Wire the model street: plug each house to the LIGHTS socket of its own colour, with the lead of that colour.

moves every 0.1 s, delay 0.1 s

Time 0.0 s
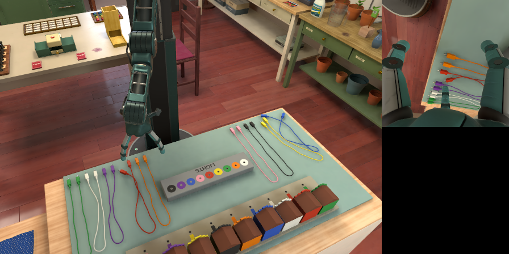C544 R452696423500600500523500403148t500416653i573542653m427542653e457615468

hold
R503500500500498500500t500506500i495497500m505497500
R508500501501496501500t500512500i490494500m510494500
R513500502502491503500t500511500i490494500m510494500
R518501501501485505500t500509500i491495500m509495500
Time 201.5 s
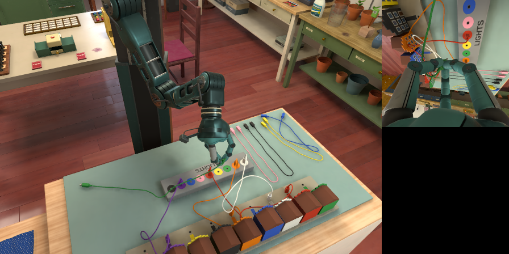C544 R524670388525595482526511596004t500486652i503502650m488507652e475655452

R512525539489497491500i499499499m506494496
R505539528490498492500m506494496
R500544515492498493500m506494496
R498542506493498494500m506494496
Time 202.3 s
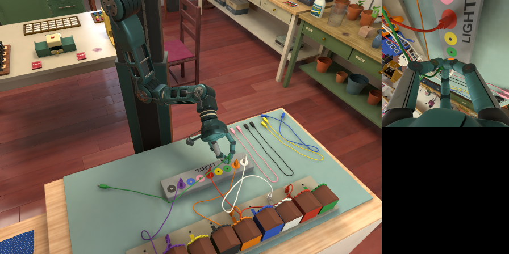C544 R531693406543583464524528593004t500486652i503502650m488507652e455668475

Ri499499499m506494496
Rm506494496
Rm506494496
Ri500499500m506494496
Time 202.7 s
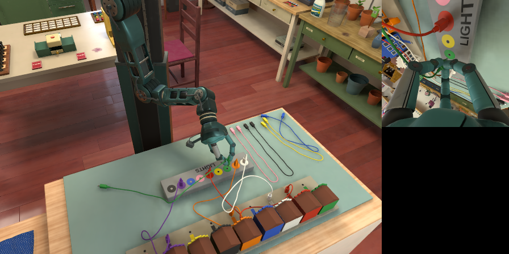C544 R531695406543583464524527593004t500486652i503502650m488507652e455668475

R500501500t500508496i497497498m509492495
R499503500501500501500t500509496i495496497m510491494
R499504500502500503500i495496497m510491494
R499505500502500504500t500509495m510491493
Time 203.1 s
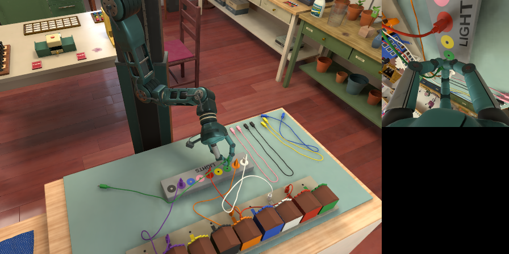C544 R531696406542584465524527593003t500487652i502501649m488507652e455668475

R499505500502500503500i496497497m510490493
R499505500i496497497m510490493
R500504500i496497497m510490493
R501504502i496497497m510490493
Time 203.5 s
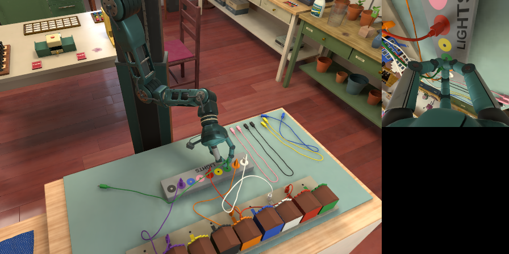C544 R530698406539586467523526594003t500487651i502501649m488507652e456668474

R501503501m510490494
R499502498t499510495i496497497m511490493
R498502497t499511495i494496496m512489492
R501502500t499512494i492495495m514488491
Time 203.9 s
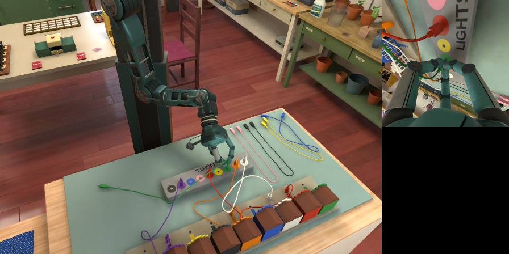C544 R530699406539586467523526594003t500487651i502501649m488507652e456668474

R502503501t499513493i492494494m515487490
R501503499t499513493i492494494m515487489
R500504498t499513493m515487489
R501505498m515487490
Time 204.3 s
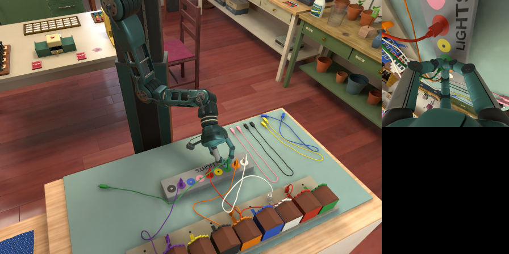C544 R530699406539586467523526594002t500487651i501501649m488507651e456668474

R501505499t499513493m514487490
R501505499t499513493i493495495m514487490
Rt499513493i493495495m514487490
Rt499513493i493495495m514487490
Rt499513494i493495495m514487490
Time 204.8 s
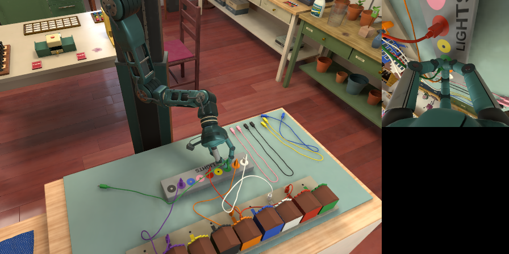C544 R531699406539586467523526594002t500487651i501501649m488507651e456668474

R501506499t499517491i488492491m519484486
R501509499499500500500t499518489i486491489m521483483
R500512499499500499500t499519489i486491489m521483483
R500513500499500498500t499519489m521483483
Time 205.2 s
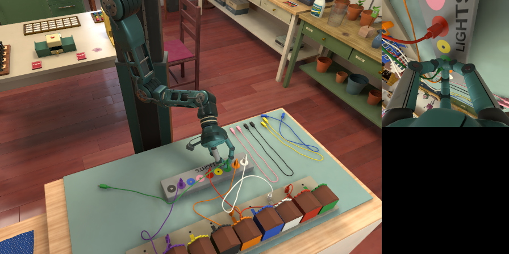C544 R530700406540585465524527593001t500487651i501501648m489507651e456668474

R501513498t499518490m521483484
R502512496505500500500t499518489i487492490m521483484
R503511495507500502500t500517491i483490487
R504511496504500506500
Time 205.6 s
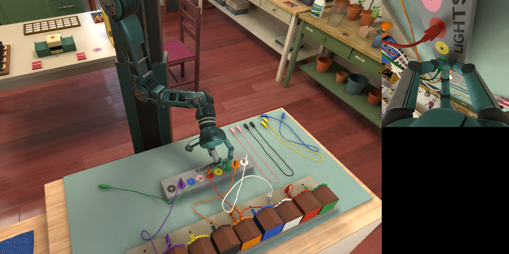C544 R530700406543584467524524594001t500487651i501500648m489506651e454668475

R504512498500500508500
R504513499496500506500
R503514500496500503500
R502514498500500500500
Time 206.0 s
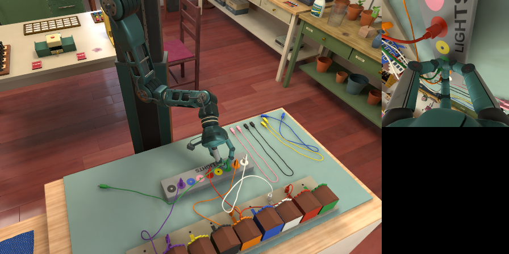C544 R530701406537586464523529593001t500487651i501500648m489506651e457667474

R501512497504500498500
hold
hold
R501504498
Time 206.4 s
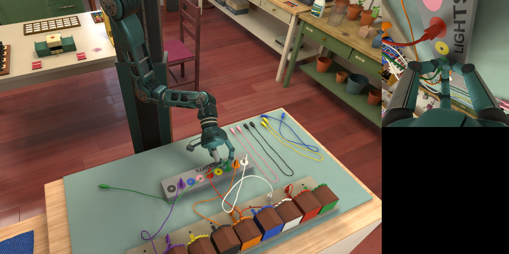C544 R530701406539585465524527593001t500487651i501500648m489507651e456668474

R501498498
R501497498
hold
hold
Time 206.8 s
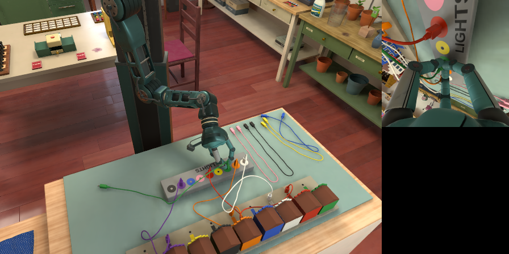C544 R531701406538586467523526594001t500487651i501501649m489507651e456668474

R500499500t500514493i487492489m518490489
Rt500505498i495497497m506496497
Rt500499500i501500500m499500500
R500499500t500499500i501501500
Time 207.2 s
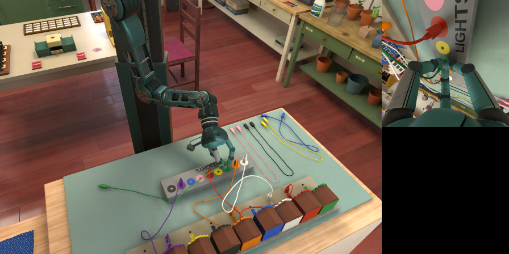C544 R531700406538586466523526594002t500486652i501501649m488507652e456668474

R500498500t500498499i502501500m499501499
R499496500t500498499i502501500m499501499
Rt500495500i507504501m496502500
R500498500t500495500i512507502m495503500
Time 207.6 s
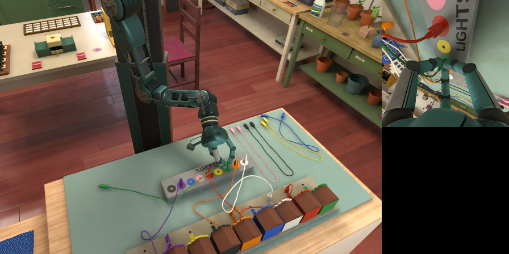C544 R531699406539586466523526594008t500484651i503502649m486508651e456668474

Rt500497501i512507503m496502501
Rm499501501
Ri505503502
hold
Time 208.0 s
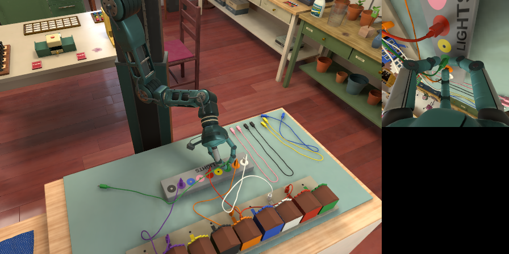C544 R531699406538586466523526594023t500480652i516509652m482510652e456667474

R499499500
R498493502
R496484504
R496472505501502500500
R495463504501504500500
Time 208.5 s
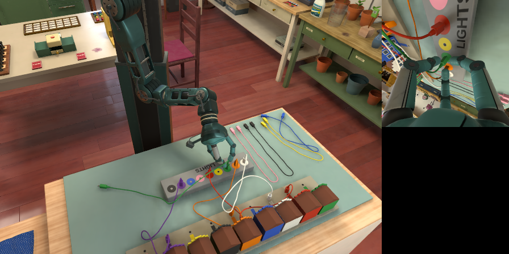C544 R530696407538586466523526594023t500480652i517510653m482510653e456668474

R495456505501506500500
R492455508500507501500
R487459516499507500500
R480468526498507499500
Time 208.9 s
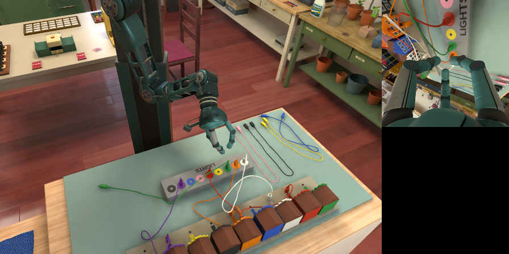C544 R527678409536586464531526592023t500480652i517510653m482510653e461666472

R474481534498507498500
R472492538498507498500
R472499538498507498500
R474501535498506498500
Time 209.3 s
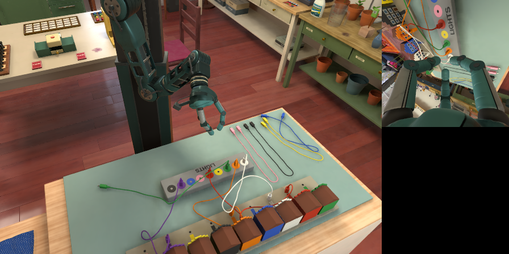C544 R517669422534584458540527587023t500480652i517510653m482510653e457668478

R480501526
R488501516
R494501507
hold
